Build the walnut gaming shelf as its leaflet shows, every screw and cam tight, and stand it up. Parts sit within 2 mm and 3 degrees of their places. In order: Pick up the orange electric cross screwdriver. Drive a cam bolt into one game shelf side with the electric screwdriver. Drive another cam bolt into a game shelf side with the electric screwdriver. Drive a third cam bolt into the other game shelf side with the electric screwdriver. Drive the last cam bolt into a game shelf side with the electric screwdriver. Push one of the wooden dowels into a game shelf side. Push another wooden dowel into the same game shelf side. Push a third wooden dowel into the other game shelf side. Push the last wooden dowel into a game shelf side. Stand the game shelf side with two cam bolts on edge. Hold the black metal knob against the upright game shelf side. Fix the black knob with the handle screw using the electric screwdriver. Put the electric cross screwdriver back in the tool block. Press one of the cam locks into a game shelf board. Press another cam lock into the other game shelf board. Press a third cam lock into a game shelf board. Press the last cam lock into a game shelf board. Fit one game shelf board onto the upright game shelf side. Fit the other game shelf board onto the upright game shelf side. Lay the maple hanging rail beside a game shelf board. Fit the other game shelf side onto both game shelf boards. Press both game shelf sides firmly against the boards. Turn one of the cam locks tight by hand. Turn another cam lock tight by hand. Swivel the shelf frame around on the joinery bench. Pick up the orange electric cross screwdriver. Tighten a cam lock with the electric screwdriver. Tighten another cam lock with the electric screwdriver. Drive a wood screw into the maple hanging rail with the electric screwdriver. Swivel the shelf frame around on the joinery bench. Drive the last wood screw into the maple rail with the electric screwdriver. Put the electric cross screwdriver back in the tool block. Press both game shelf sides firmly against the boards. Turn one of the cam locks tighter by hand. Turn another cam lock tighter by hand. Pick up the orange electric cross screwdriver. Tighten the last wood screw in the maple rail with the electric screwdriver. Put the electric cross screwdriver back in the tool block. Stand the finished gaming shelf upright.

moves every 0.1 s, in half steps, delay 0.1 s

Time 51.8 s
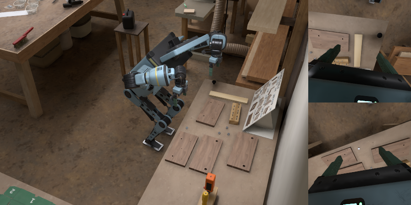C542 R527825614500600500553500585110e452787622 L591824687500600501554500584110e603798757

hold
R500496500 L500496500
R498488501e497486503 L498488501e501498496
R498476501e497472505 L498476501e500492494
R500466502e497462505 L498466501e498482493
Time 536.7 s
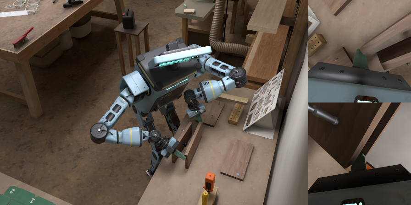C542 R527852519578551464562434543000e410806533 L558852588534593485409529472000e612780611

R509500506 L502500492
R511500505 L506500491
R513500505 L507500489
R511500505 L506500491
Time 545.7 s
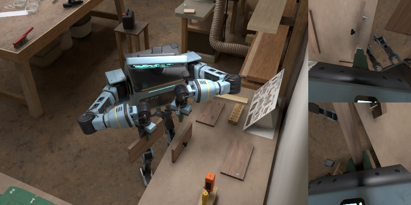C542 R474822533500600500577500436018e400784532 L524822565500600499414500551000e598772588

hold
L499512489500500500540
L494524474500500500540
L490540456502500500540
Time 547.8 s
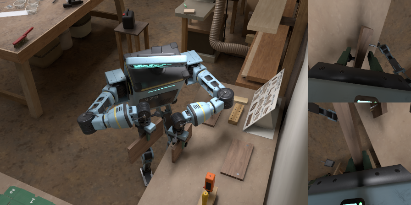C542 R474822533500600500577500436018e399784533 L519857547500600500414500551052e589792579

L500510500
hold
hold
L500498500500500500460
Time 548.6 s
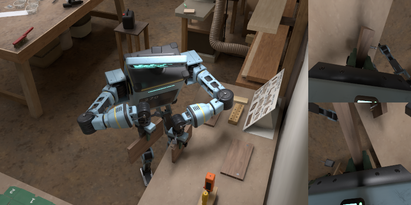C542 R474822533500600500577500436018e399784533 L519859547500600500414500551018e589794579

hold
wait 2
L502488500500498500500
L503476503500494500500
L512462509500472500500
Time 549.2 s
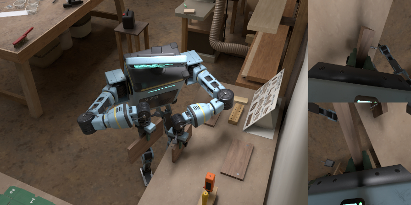C542 R474822533500600500577500436018e399784533 L519858547500600500413500550018e589793579

L521458515500448500500
L528456519500436500500e527472517
L530456520502432500500e528470519
L532456520502430499500e530472522
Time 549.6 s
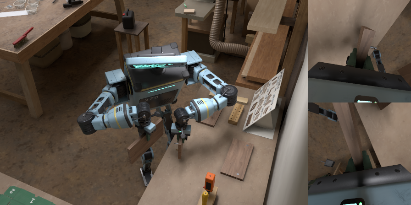C542 R474822533500600500577500436018e399784533 L524849551499600499401499512018e594789582

L532458522502430499500e526474521
L530460522502430500500e527476523
L530460520502430500500e529476526
L530460520502432500500e525476525
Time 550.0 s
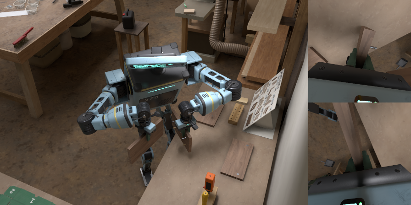C542 R474822533500600500577500436018e399784533 L532839555500600499412500453018e602782589

L526464519502438500500e525478525
L519472515502454500500
L512480509500472500500
L505490503500486500500
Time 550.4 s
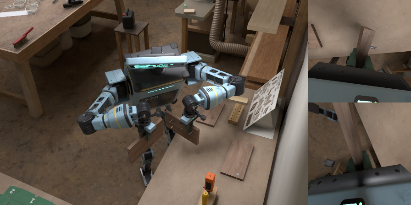C542 R474822533500600500577500436018e399784532 L536834558500600499434500425018e606779593

hold
L500498500501500502500
hold
B500501501
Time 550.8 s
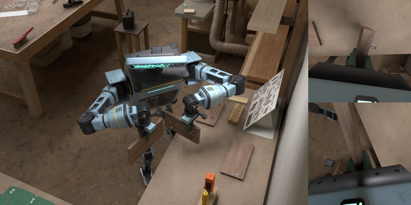C542 R474822533500600500577500436018e399784532 L537833558500600499436500423018e606778593

B499504506
B498511516
B497519527
L505498503501500502500 B495525536
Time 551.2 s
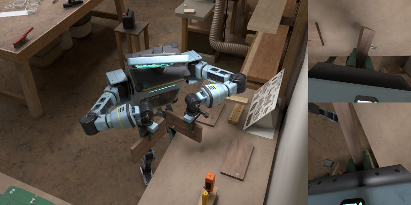C542 R483822535501600500580500440018e408784531 L544833563500600499439500421018e612779601

B494529542
B494531545
B494531545
L498496501 B494528542
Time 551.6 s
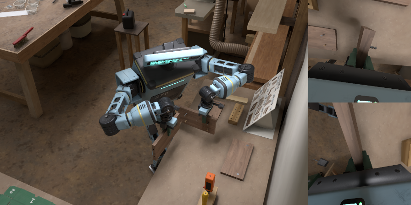C542 R510822543500600500587500451018e436784529 L567833579500600500450500413018e629779626

B495524535
B496518526
B498510515
hold
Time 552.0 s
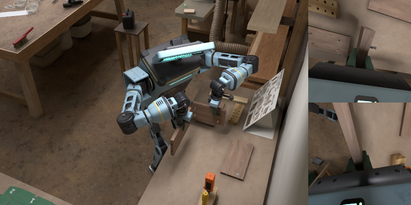C542 R526822551500600500591500459018e453784530 L579833592500600499458499409018e637779643

hold
hold
hold
hold
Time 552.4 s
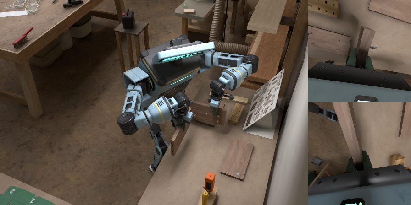C542 R525822550500600500591500458018e453784530 L578833591500600500458500409018e637779642

hold
hold
L505520497
L511546497
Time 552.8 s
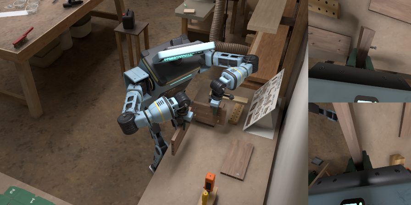C542 R525822550500600500591500459018e453784530 L579835590500600500458500409018e637780643

L520576495
L523590491501500502500
L516580494e502540500
L507558498
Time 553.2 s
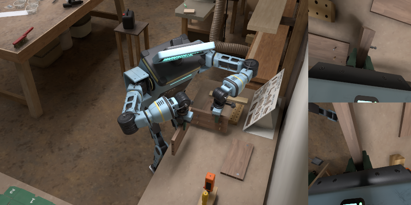C542 R526822550500600500591500459018e453784530 L583853589500600500458500409018e638790643

L502534500
L500520502
L500508500
L500504500
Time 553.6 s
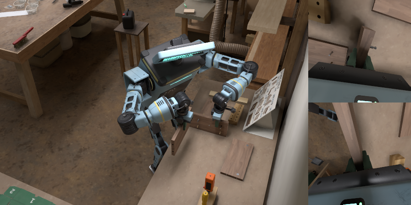C542 R525822550500600500591500459018e453784530 L584859589500600500458500409018e638792643

hold
hold
hold
R506502500500486500500
R515508498500468500500
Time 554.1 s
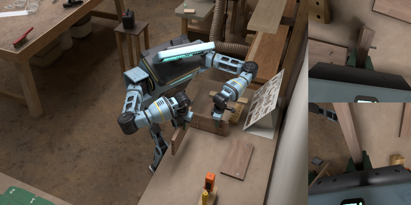C542 R526822550500600500593500462018e454785530 L584859589500600500458500409018e638793643

R526514496500452500500
R534518496500438500500
R536522495500432502500
R534522494498430500500
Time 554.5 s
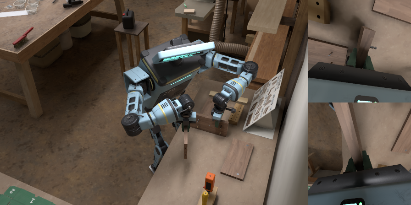C542 R531826549500600500600500499018e458787529 L584859589500600500458500409018e638793643

R534522496500432500500e529510499
R534520494500432500500e529506501
R536520495500430500500e531510501
R536522495498430500500e533510502
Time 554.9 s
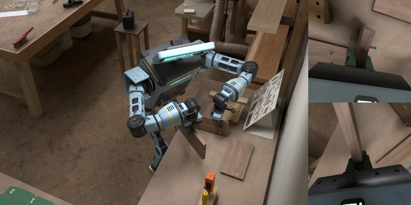C542 R540832548501600500583500556018e466791529 L584859589500600500458500409018e638793643

R534524496500432502500e531512501
R534520494500432500500e530510503
R534520494500430500500e528510505
R534522496498430500500e530510505
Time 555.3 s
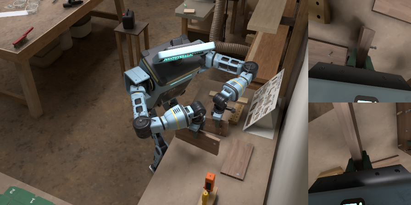C542 R547837546500600500549500587018e472793530 L584859589500600500458500409018e638793643

R534522496498430500500e530508505
R534522494500430500500e530510505
R536520495500432500500e532506506
R536522497500432500500e531508508
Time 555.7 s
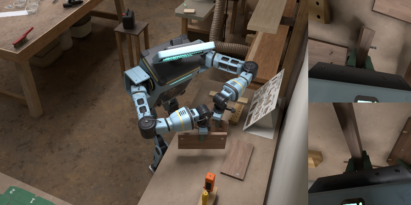C542 R555844545500600500491500600018e480796531 L584859589500600500458500409018e638793643

R534520494498430500500e531506508
R534522496500430500500e529508509
R534522496500430500500e531508510
R534520494498432500500e531504510
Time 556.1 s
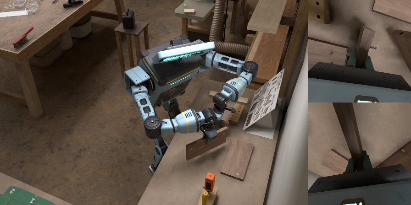C542 R562848544500600500447500585018e485797533 L584859589500600500458500409018e638793643

R534522496498432500500e533504510
R532522496500436500500
R524526496500454500500
R513530499500474500500
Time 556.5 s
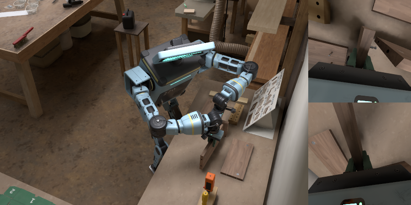C542 R569854543500600500413500549018e492799535 L584859589500600500458500409018e638793643

R504526499500490500500
R502518500
R500510500
R500504500
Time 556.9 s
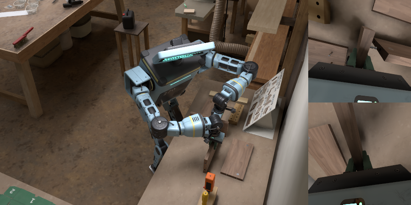C542 R570860543500600500409500542018e494802536 L584859589500600500458500409018e638793643

hold
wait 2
R505502503500498500500
R511502507500496500500
R514502512
